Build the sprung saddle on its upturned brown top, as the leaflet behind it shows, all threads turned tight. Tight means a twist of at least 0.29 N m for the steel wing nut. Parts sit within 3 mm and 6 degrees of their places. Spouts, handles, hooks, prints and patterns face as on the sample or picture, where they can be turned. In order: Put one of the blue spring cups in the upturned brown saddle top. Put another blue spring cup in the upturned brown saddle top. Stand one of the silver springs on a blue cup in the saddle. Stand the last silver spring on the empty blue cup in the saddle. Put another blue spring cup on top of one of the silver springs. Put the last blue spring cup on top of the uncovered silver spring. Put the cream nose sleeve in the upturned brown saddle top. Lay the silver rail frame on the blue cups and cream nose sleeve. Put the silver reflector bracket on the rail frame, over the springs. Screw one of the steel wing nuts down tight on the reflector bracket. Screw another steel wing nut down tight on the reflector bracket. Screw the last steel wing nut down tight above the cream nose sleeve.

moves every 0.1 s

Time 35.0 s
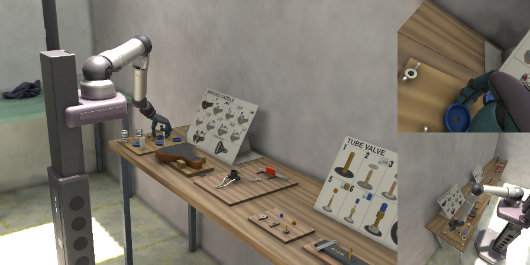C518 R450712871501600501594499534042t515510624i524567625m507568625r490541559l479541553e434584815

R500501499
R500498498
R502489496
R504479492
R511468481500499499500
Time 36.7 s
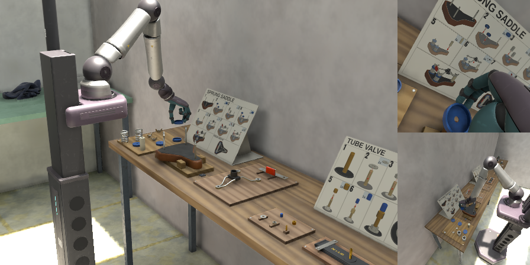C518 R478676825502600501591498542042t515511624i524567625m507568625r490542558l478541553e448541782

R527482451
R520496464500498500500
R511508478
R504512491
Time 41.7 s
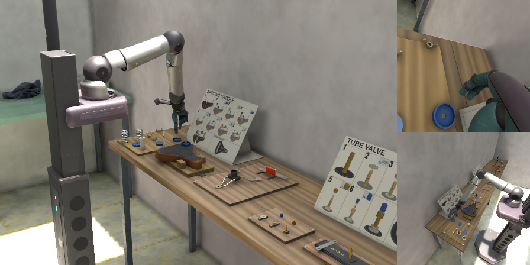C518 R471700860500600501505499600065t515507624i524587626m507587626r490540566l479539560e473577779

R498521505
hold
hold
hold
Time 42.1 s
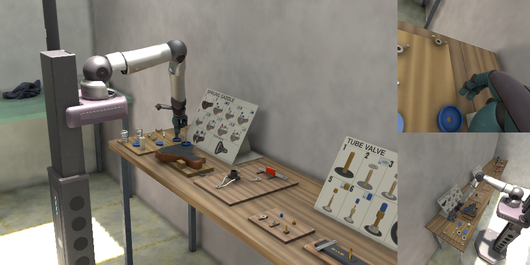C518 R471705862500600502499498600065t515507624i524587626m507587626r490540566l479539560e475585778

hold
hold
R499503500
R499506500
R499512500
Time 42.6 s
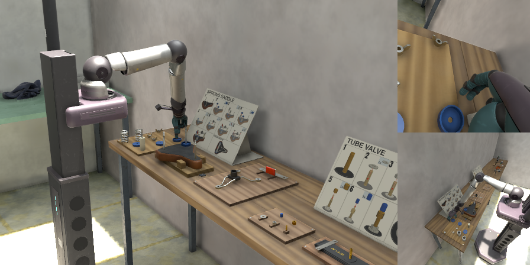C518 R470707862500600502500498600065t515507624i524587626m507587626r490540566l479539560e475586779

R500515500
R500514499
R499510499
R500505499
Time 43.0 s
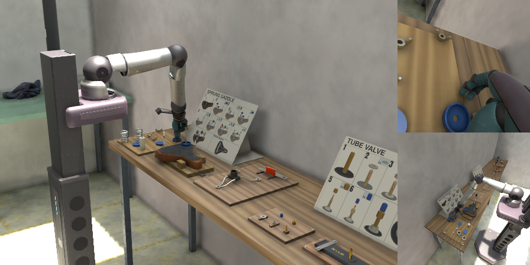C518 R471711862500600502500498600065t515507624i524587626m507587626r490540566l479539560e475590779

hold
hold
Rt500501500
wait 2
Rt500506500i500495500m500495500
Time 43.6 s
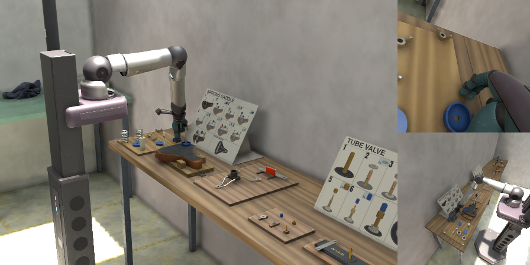C518 R471712862500600501500499600065t515507624i524586626m507587626r490540566l479539560e475591779

hold
Ri500495500m500495500
Rt500506500i500495500m500495500
Ri500495500m500495500
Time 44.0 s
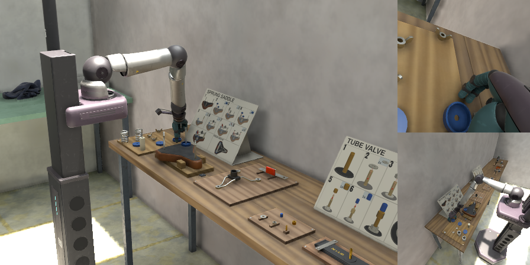C518 R471712862500600501500499600054t515510624i524579626m507580626r490540566l479539560e475591779

Rt500505500i500495500m500494500
Rt500505500i500495500m500499500
Rt500505500i500495500
Ri500494500
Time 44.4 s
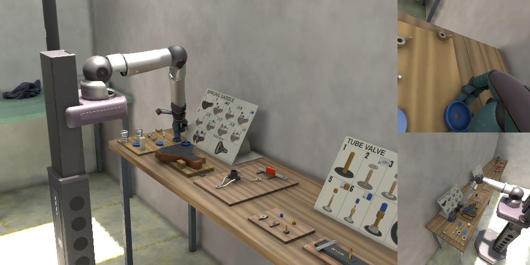C518 R471712862500600501500499600048t515513624i524573626m506578626r490540566l479539560e475591779

Rt500505500i500494500
Rt500502500i500499500m500498499
Rt500507500i499498499m500496499r500500498l500500499
Rt500508499r500500497l501500497
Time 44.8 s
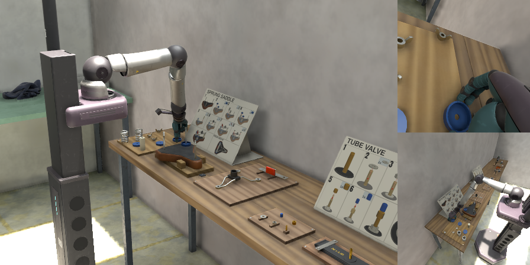C518 R471712862500600501500499600046t515513624i524572626m506576625r490540566l479539559e475591779

Ri499496499m500497499
Rm500498500r500500497l501500497
Rt501507500i500495499r500500497
Rm500499500l500500498
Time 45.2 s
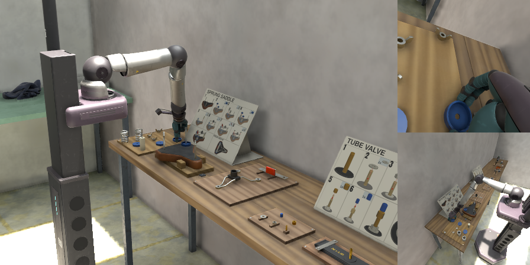C518 R471712862500600501500499600043t515515624i524572625m506573625r491540561l479539556e475591779

Rm500499500r500501498l500501498
Rt501508500r499501498
R499502499
R499503499t501508499i499495499r499501498l500501499
R499502499
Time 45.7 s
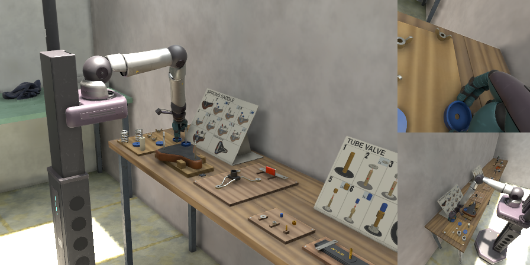C518 R471712862500600501500499600043t515514625i524572625m506573625r490541559l479540554e475591779

R499499498
R499490496
R498480491
R496469479
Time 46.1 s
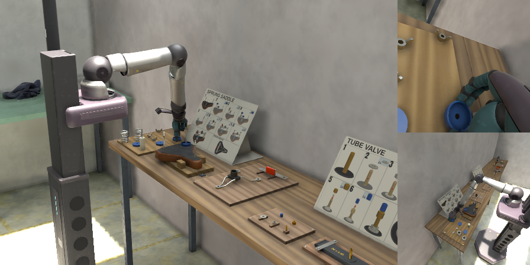C518 R470709861500600501500499600043t515515624i524572625m506573625r490541558l479541553e475588779

R494463465
R492462454
R491462448
R490464445
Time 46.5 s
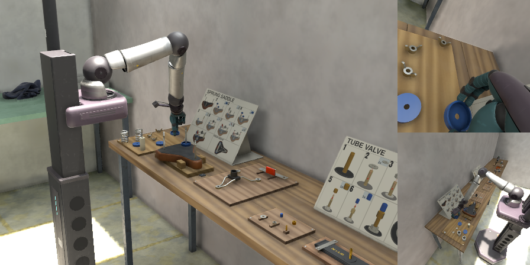C518 R468697848500600502500498600043t515515624i524572625m506573625r490541558l479541553e477574769

R490465444
R490466443
R490467442500501500500
R489468441
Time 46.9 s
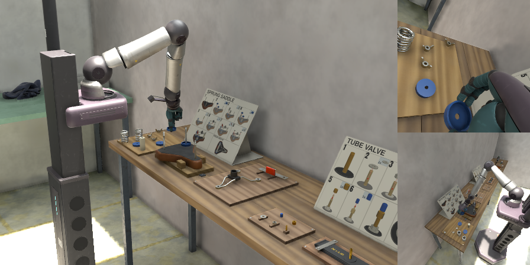C518 R465686830500600502500498600043t515515624i524572625m506573625r490541558l479541553e477561753

R489469441
R489471441
R489473441
R489478442
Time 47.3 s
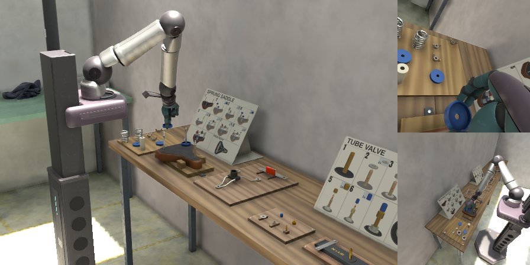C518 R462676810500600502501498600043t515515624i524572625m506573625r490541558l479541553e474551733

R490484447
R492497461
R495509477
R497512491
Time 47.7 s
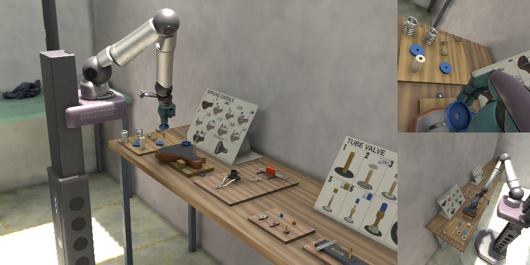C518 R459673795500600502501498600043t515515624i524572625m506573625r490541558l479541553e471549718

hold
hold
Rt502507500m500498500
hold
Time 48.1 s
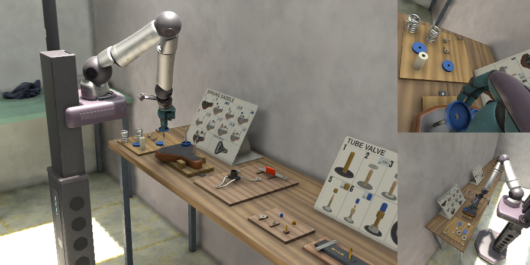C518 R459675794500600502501498600043t515515624i524572625m506573625r490541558l479541553e472551718

hold
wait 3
R499500500
hold
hold
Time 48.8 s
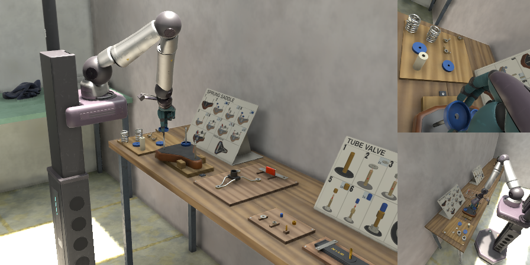C518 R459675795500600502501498600043t516515625i524572625m506573625r490541558l479541553e472551718

hold
R499500500498500498500e499495511
R499501500497500496500
R499502500
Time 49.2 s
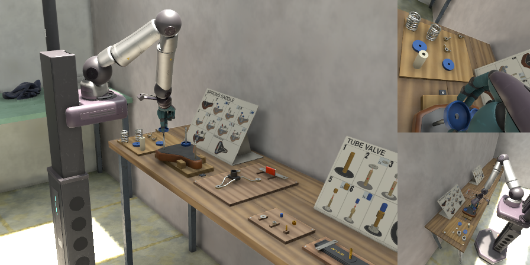C518 R459676795502600500501500600043t516515625i524572625m506573625r490541558l479541553e472549721

R499503500t500508499i500495500m500499499
R499505499
R499507499
R499512499
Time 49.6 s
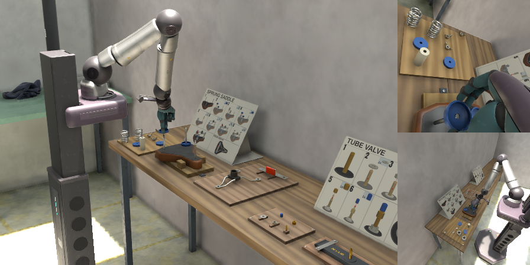C518 R459678795503600499501501600042t516516625i524573626m506573625r490541558l479541553e472550724

R499516500
R499522500
R499528499
R500532500
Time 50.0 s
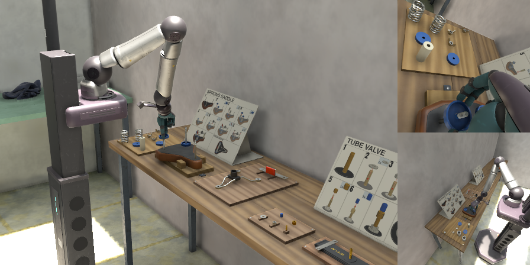C518 R459685795503600499501501600042t516515625i524573626m506573625r490541558l479541553e476556726

R499533499
R500530500500500499500
R499526499
R499521499
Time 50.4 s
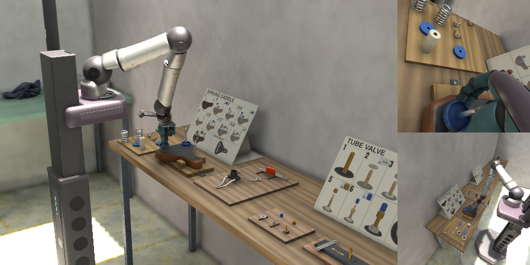C518 R459696795504600499501501600042t516515625i524573626m506573625r490541558l479541553e481566730

R499515500t500506499
R500510500t500505500i499495499m500499500r500500501
R499505500l500500501
hold
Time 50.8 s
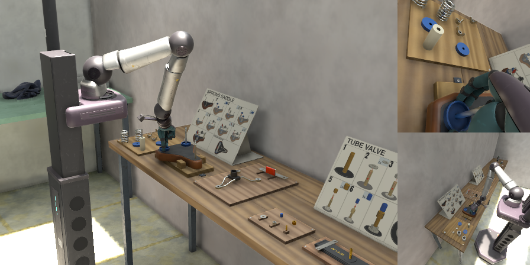C518 R459699795504600499501501600043t515515625i524572626m506573625r490541559l478541554e483570731

Rt501508499
Rl501500500
Rr500501499l501500499
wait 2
Rt500504500i500498500
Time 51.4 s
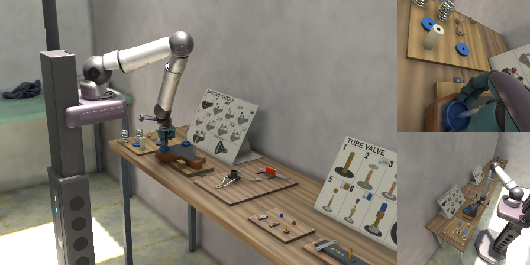C518 R459699795504600500501500600043t515515625i524572626m506573625r490542558l479541553e483571731

R499499499t500500501i500500501m500499500r500500501l500500501
Rt500498500i500502500m500502500
R499497499t500496500i500505500m500505500
R499489500t500492499i500514499m500510500r500499501l500500501
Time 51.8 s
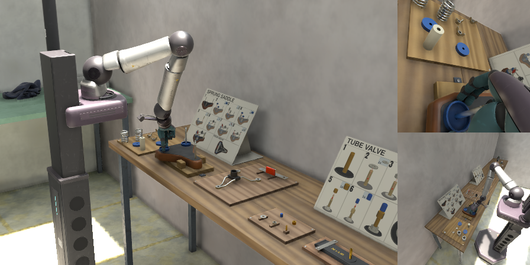C518 R459699795504600499501501600050t515512625i524576626m506576625r490542559l478541554e483570731

R499477500t500494499i500512499m500509500r500500502l501498503
R499462500t500499499i500507499r500500503l501499504
R499451500t500502500i500501500r500501503l501499504
R495444506500494497500i500499500r500500502l500500502
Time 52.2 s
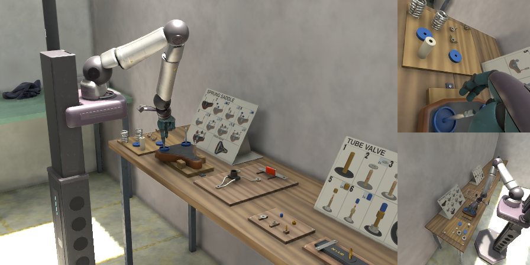C518 R459688795504600499501501600061t515508624i524585625m507584625r490542563l479540558e478560729

R489444515500488494500r500500502l500500502
R480455529501483491500
R473468542502482490500r500499501
R468484551502481490500r500499501
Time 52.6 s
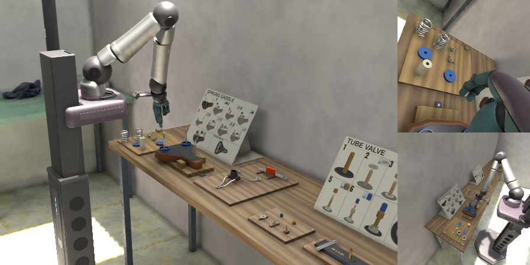C518 R453671805514599502482500598060t515509624i524584625m506584625r490541565l479540560e469543735

R466494555503481490500
R466503555503481490500r500499501e487502568
R466507554504481491500e488509565
R466512553504481491500e488514563
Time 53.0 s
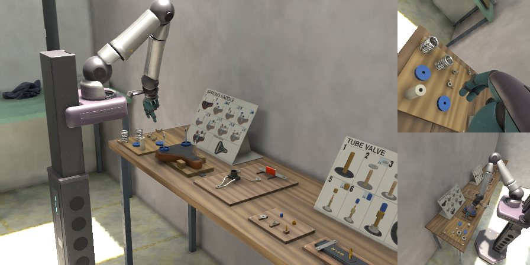C518 R442672825524597510461500592060t515509624i524584625m506584625r490540566l479540560e464542759

R467515553505481491500
R467519552506481491500
R468521551506481491500
R469523550506481492500
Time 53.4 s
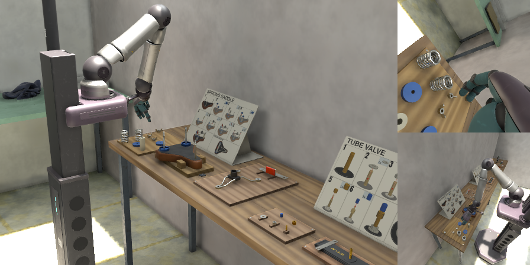C518 R433678841530593520444500583060t515509624i524584625m506584625r490540566l479540560e459549779

R470525549507481492500
R472528545507482493500
R476529538507484494500
R483529526505488496500
